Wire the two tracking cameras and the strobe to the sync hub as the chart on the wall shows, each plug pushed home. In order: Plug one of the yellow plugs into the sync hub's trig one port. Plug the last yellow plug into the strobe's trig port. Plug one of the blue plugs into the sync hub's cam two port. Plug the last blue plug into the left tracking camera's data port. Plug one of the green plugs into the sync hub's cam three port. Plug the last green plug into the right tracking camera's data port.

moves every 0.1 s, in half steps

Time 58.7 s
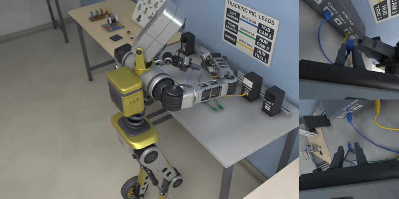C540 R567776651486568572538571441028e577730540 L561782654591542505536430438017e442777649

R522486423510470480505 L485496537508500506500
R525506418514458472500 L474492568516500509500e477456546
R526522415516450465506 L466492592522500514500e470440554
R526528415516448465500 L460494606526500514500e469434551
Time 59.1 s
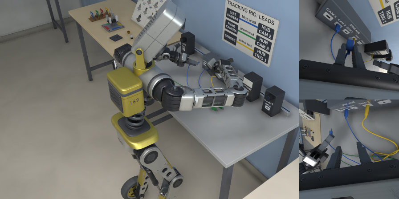C540 R572776634479565573566565462039e582733522 L556781668587548510540440431017e438769657

R527530417516448465506 L457496611529500516500e470434544
R527532417518448465500 L456502614527500516500e475436538
R527532417518448465506 L456506614527498516500e479442530
R528534415518448465500 L456510614529498516500
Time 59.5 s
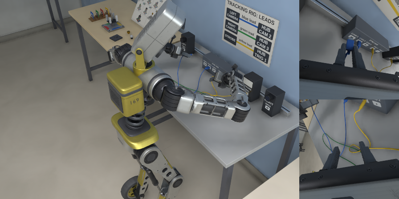C540 R578782615468563571589546500051e581741506 L547781692581554520546460421017e432755666

R528536415517448463503 L456514614529500516500
R528538415517448463500 L456518614527500516500
R527538417518450465500 L456522614527498516500
R528540419516452467500 L457528611527498516500
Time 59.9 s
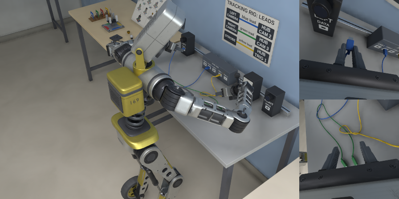C540 R584790597459564565590518539054e579746495 L538785717575558532550483415017e431748669

R524534433513458470500 L466536598524498515500
R516524453510470480500 L481544576518500511500
R508514474504482488500 L496550552513500506500
R503506491 L510548528
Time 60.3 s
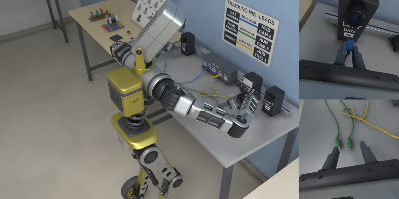C540 R588796585455566560580501559054e577747491 L533794735570559541551499414017e437752669

L515540512
L513524506
R500500500 L507512502
hold
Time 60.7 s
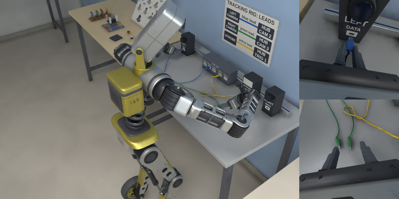C540 R588796585455567559580500560054e577747491 L535800737570559541551500414017e442755668

hold
L500500500
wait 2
L505500503
L508500504
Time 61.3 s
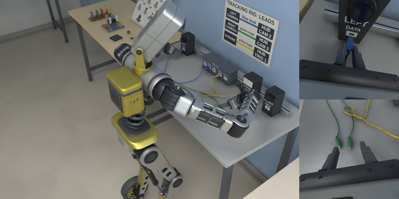C540 R588796585455567559580500560054e577747491 L536800737570559541551500414017e443756668

L508500504
L508500504
L510500505
L510500505
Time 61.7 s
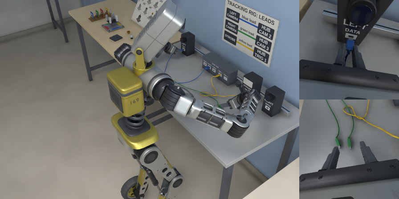C540 R588796585455567559580500560054e577747491 L538800738570559541551500414017e446756669

L508500506
L508500506
L510500505
L510500505
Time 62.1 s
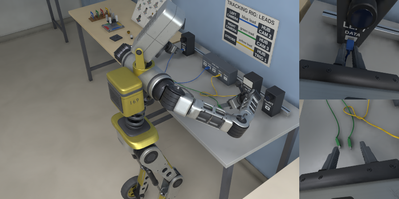C540 R588796585455567559580500560054e577747491 L539800739569559541551500414017e448756669

L513500506
L513500508
L515500508
hold
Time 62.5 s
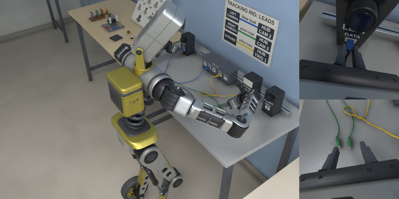C540 R588796585455567560580500560054e577747491 L540800739569559541551500414017e450756669

L508500504
L505500503
L502500499
L499500498
L497500497
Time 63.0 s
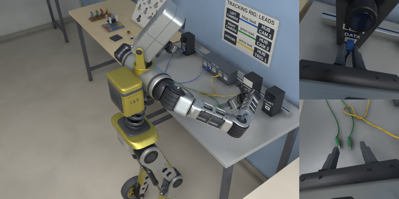C540 R588796585455567559580500560054e577747491 L540800739569559541551500414017e449756669

hold
hold
L500498500500500500500
hold
hold
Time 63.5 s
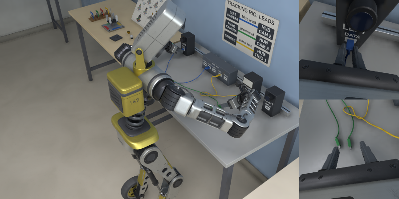C540 R588796585455567559580500560054e577747491 L540800739569559541551500414017e449757669

hold
R494510506500500500486 L497498499500500500515
R487522513500500500470 L497498499500500500513
R484532516 L495500497
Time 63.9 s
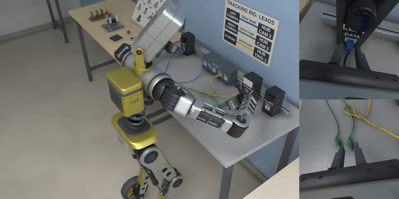C540 R586799587455567559580500560024e577748492 L540800739569559541551500414030e449756669

R486536515 L492498494
R489534512 L486490490
R494530506500500500488 L477478487
R497518503 L468464481
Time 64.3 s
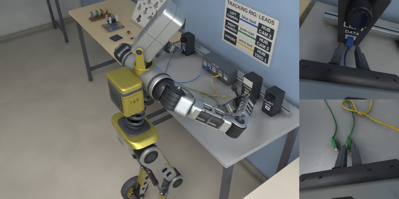C540 R584806589455567559580501560012e576752495 L536796737569559542551500414030e444755669

R498508501500500500488 L463452479
L468456479
L478468484
L489484493
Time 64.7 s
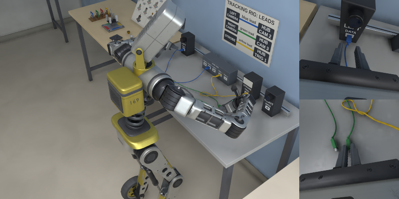C540 R584806590455566560580500560009e576752495 L530788733569559542551500414030e433747670

L497494499
hold
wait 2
R500494500 L503498484496506501500
R500482500501500497500 L509492465492512501500
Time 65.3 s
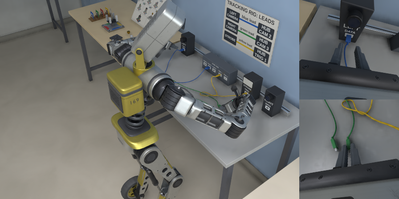C540 R584806589455567559580501560009e576752495 L530788732570560540550499413030e432746670

R494460508504500494500 L517484437486522503500
R483444518509498490500 L523476412480530503500
R467432534517494482500 L527470394476536504500
R453426548525492473500 L527470385474540505500
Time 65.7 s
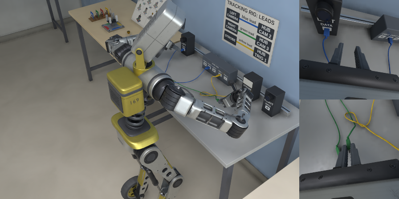C540 R582797592458566562579493561009e577749492 L534784717574564520535490407030e430743671

R443422557530492469500 L528468383472542505500
R438420561531492466500 L528468383472540503504
R436420562531492466500 L526468384473540503500
R436420562533490466500 L524468384474542505500
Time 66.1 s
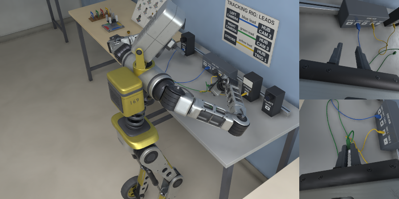C540 R569780605470561574570461560009e578746493 L539777692573567485507471404034e434744672

R439424558531490466500 L524466384472540505500
R446430554528492470500 L525466386472540505500
R458446539522494478500 L523466387474540505500
R474466523514496487500 L521464387473540503503
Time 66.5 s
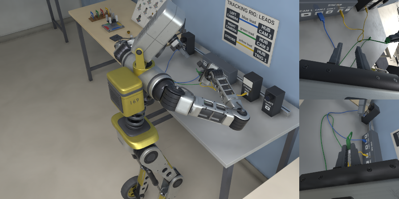C540 R556763617479549585552432552009e580745500 L545769664558562448477451416034e445749672

R489484510e503494509 L521464387473540503500
L520464390474540505495
R501500502 L518464397474538505500
L517468406476534504500
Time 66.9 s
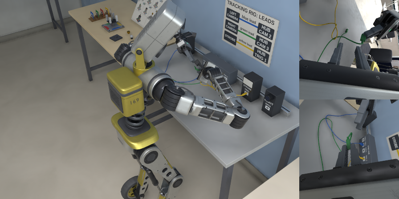C540 R554761619479547586550430551009e580744502 L549761640537551422457435437032e461754670

L512476428484524503500
L506486456490516501500
L502492480494508500500
hold
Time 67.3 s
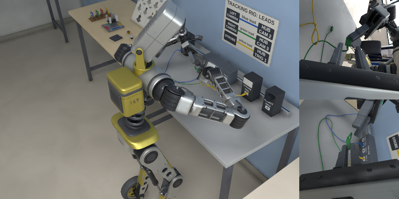C540 R554761619479547586550430551009e580744502 L551757629525544414450429450032e469756668

hold
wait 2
L501506491
L501514483
L501522472
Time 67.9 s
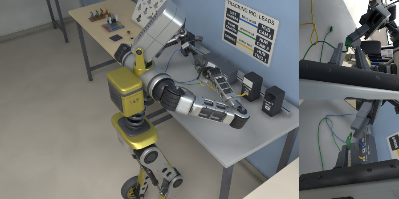C540 R554761619479547586550430551009e580744502 L551758627525544414450429450032e469756667

L502526468501498502500
L503522472
L504514480500500500484
L502508487
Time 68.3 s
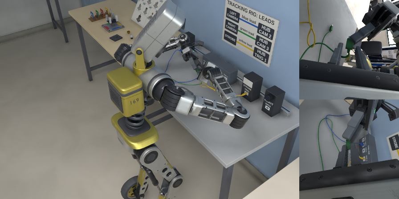C540 R554761619479547586550430551009e580744502 L552763621526544414451429449027e468759666

L502502493
hold
L501500497500500500491
L501500497500500500491
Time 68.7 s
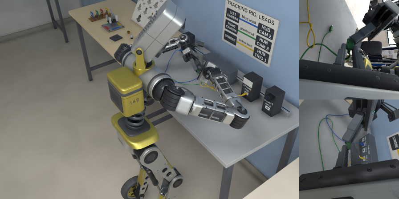C540 R554761619479547586550430551009e580744501 L552763621526544414451429449017e468759666

L499500498500500500491
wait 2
R499500503502500499514
R499500503502500499503
R500500500500500500504 L501500497
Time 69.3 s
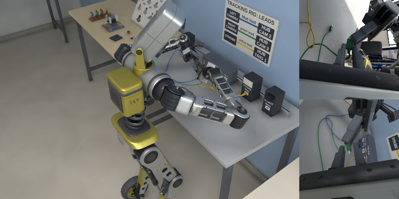C540 R554761619479547586550429550013e580744501 L552763621526544414451429449017e468759666

R501498496
R505492484 L500500500
R508482468
R519478449499506503500 L501502502502498499500
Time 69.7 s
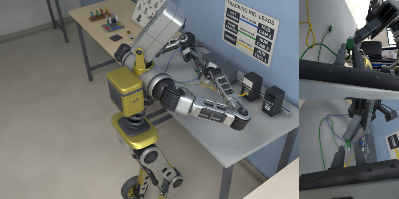C540 R556759614480547586550430550025e580743498 L552763621526544414451429449017e469759666

R533480434501516508500 L504504507504494501500
R545492428501528515507 L513514519510484499500
R559508430499540523500 L522524533520470497500
R567522435499548528510 L526534546528458497500
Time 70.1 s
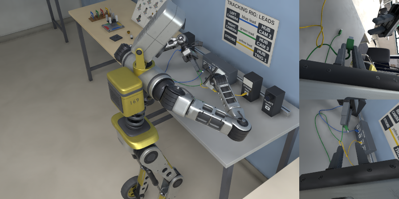C540 R567758599495545589570438536037e576741480 L555767626540553425460436434017e465758667

R571526436501550529500 L531538553532452495500
R573528435501552529506 L532540559534450495500e468496505
R574530433499554530500 L533538561534450495500
R572530431499554530505 L531538561535448497500
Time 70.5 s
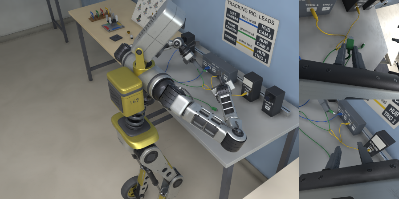C540 R583764584520547586590456503048e567741466 L562776638564566460488457410017e458757668

R572530431500554532500 L529538562535448497500
R572530431500554532505e478482467 L529536562534450495500
R572530431499554530500 L527536563536450494500
R571530430499554530500 L526534563536448494500
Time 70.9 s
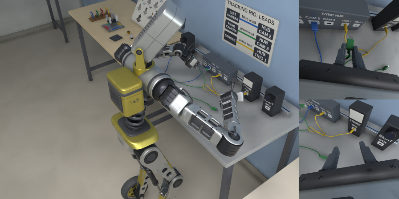C540 R598771569541553574591477466053e562737458 L569784652573568504522482404017e459760667

R569532428499554530500 L523534562534448495500
R558528440500544525500 L519530549527460497500e532528475
R538518462499528517500 L514524529516476499500e524500496
R523510475499518511505 L512516511508488499500e522468520
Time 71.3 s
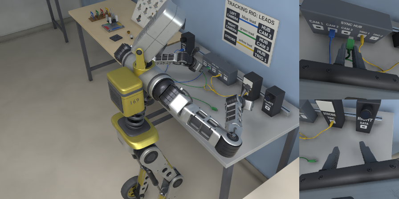C540 R609776558550561561581492442053e560736456 L573789660570563533545496411017e465765662

R518508479501516508500 L510514505504494501500e525432542
R518508479501516508500 L507516508504494501500e529408549
R519508481499516509497 L506518511504494501500e537400542
R519510481499514509500 L503522514503494501500e544396531
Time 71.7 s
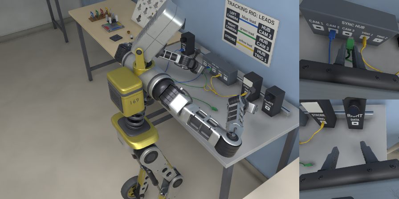C540 R613778553553565555574497432055e560735455 L575793662569561538549499413017e472747671

R519510481500514506500 L504530518501494502500e552406516
R516508480500514506500 L511536513e565412499
R512506485500510506500 L510532509e561422492
L507520508e545444489
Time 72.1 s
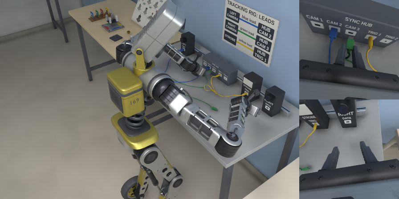C540 R616779550554567550568500426055e560735455 L576799665568561540551500414017e484728672

L502510506501498502500e525472492
L501504502e509486497
hold
hold
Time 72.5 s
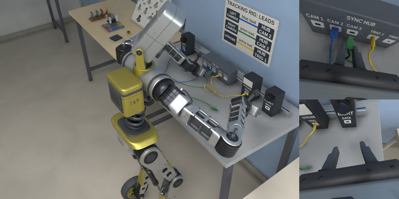C540 R616779550555567550568500426055e560736455 L577800665568562540551500414017e487725671

hold
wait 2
L501500497
hold
hold
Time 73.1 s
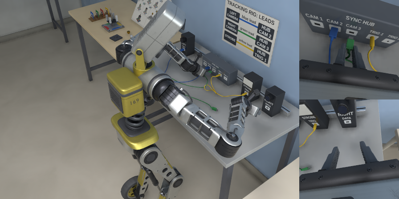C540 R616779550555567550568500426055e560736455 L577800665568562541551500414017e488725671

hold
L503500501
L505500503
L508500504
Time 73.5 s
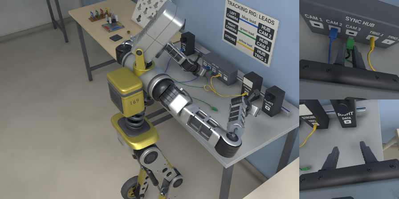C540 R616779550555567550568500426055e560736455 L578800665568562540551500414017e488725671

L508500506
L508500506
L508500506
L508500506
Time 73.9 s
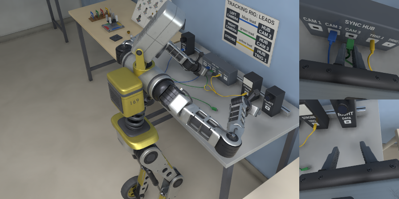C540 R616779550555567550568500426055e560736455 L579800667568562541551500414017e489725670

L509500503
L509500503
L510502505
L513502506
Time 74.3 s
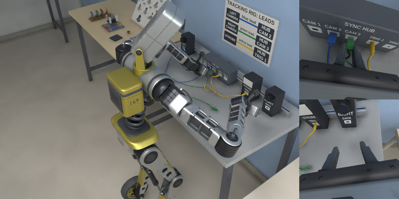C540 R616779550555567550568500426055e560736455 L581800667567562541552500414017e490725670

L515502508
L515502508
L518502509
hold
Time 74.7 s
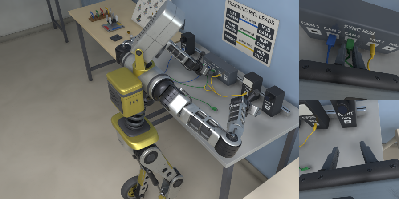C540 R616779550555567550568500426055e560736455 L582800668567562541552500414017e490725669

L510502505
L507502502
L503502501e500496500
L502502499e500494500
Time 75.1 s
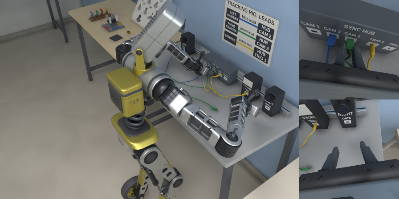C540 R616779550555567550568500426055e560736455 L582800668568562541551500414017e490725670

L499502498
L499502496
hold
hold
L499500496500502500506
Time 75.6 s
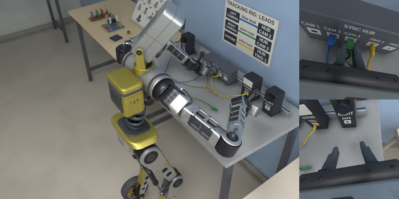C540 R616779550555567550568500426055e560736455 L582800668568561541552500414017e490725669

hold
L497500497498500501514
L496498495498500501513
L495494497
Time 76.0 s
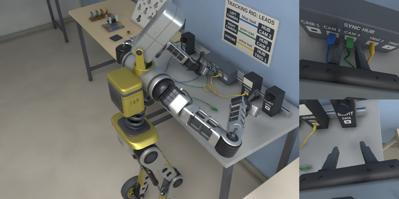C540 R616779550555567550568500426055e560736455 L581800667568562540551500414031e490725670

L485486492
L476472485
L469458477501502502500
Re500498500 L467450465501508504504e479458511
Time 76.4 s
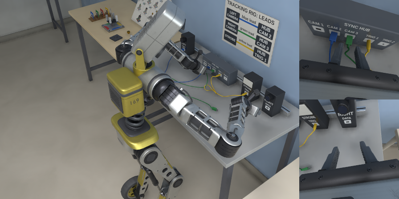C540 R616779550555567550568500426055e560736455 L576794664568562540551500414030e486721672

L474448441501518510500
L487456418502530518505
L500470399503542527500e521458487
L508480385502550531506e537464477
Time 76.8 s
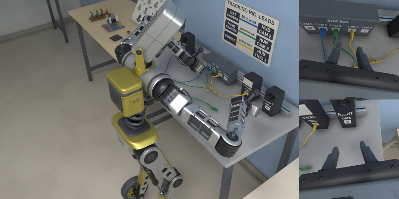C540 R616779550555567550568500426055e560735455 L573785647567570526531507405039e486711671

L510490380502552531500e550458466
L508498381502552531505e559452455
L507506384502552531500e562458447
L507516384500552532504
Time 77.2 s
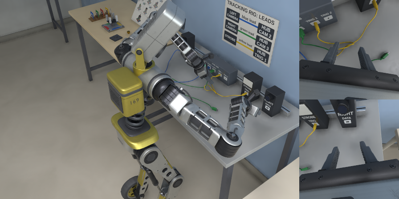C540 R616779550555567550568500426055e560735455 L575784622554584504490511401050e499702662

L505526384500552532500
L503532385502552531500
L503538389502550531500
L503538402501546527500
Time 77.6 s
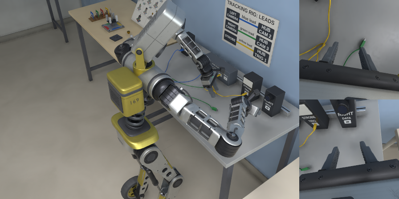C540 R616779550555567550568500426055e560735455 L576790597531594489452506413054e513705648

L501530428500536519500
L499520454500522513500
L499510479500510506500
hold
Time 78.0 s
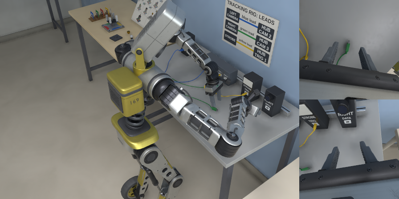C540 R616779550555567550568500426055e560735455 L576795585518597484436499423054e519711640

hold
hold
hold
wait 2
L499500503
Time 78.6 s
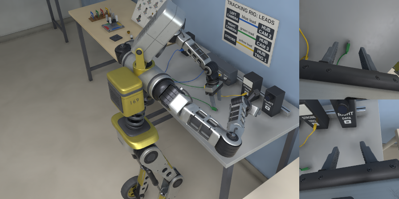C540 R616779550555567550568500426055e560735455 L576795586518597484436500423054e519711640

hold
hold
L502502499500500500485
L503514497
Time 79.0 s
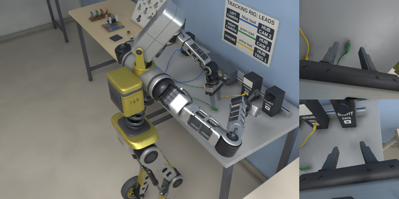C540 R616779550555567550568500426055e560735455 L576796586519597484436500423040e519711640

L504528494500500500472
L504540494
L504544494
L503540497
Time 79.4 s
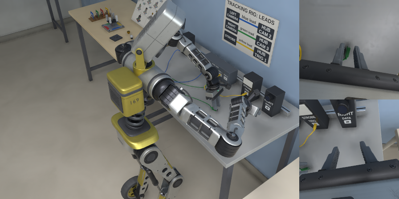C540 R616779550555567550568500426055e560735455 L577804585518597484436499423024e521717638

L502530499502502499488
L502518499
L502510499
hold
